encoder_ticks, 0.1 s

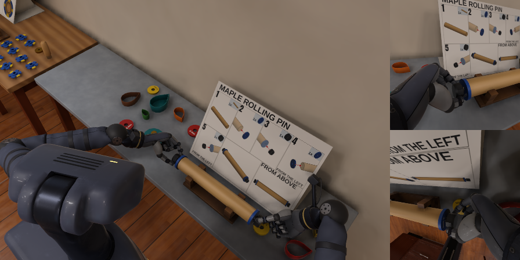R joints 44 35 -39 84 91 -99 72, 475 -132 857, -66 70 -27, 39 1 -92, 18, tips 15 23 124, 17 68 125, 7 44 63, -10 42 56, -22 41 52. L joints -8 66 -10 121 74 -27 36, 463 228 861, 10 -70 -71, -99 0 -14, 18, tips 15 -24 124, 14 -70 125, 7 -45 63, -10 -42 56, -22 -41 51. Torso joints 637. Base. Camera 20 -274 1795, 48 44 -76, 68 -73 0
2549,2451,1603,3000,3087,917,2866,18,15,23,124,17,68,125,7,44,63,-10,42,56,-22,41,52,1960,2799,1929,3425,2892,1742,2459,18,15,-24,124,14,-70,125,7,-45,63,-10,-42,56,-22,-41,51,637,0,0,2048

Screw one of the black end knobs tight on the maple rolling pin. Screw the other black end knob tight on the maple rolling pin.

2567,2432,1592,2951,3106,882,2878,3,19,52,115,19,43,116,7,45,62,-10,43,56,-22,42,51,1917,2795,1946,3431,2880,1801,2430,3,17,-52,115,19,-41,115,7,-44,63,-10,-43,56,-22,-42,51,637,0,0,2048
